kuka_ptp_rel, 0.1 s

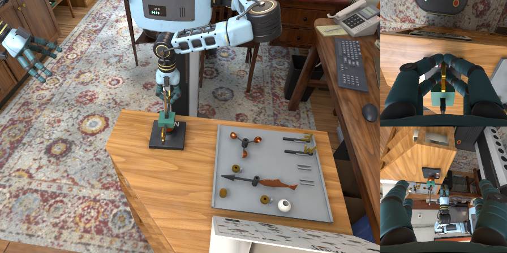R joints 117 77 -114 89 -44 94 1, 428 -334 1068, -14 63 -76, -98 -21 0, 112, tips 19 -66 131, 19 66 131, -19 66 131, -19 -66 131. L joints 98 24 -110 118 88 -72 8, 347 34 897, 0 1 -100, -8 100 1, 0, tips 18 6 131, 19 -7 130, -19 -9 130, -19 8 130. Torso joints 695. Base. Camera 1080 208 1584, -65 -8 -75, -14 99 1

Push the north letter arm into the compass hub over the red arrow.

R: PTP_REL {A1 -0.03, A2 -0.06, A3 -0.01, A4 -0.07, A5 0.02, A6 -0.01, A7 -0.03}
L: PTP_REL {A1 -0.07, A2 0.11, A3 0.02, A4 -0.41, A5 0.08, A6 -0.02, A7 -0.52}
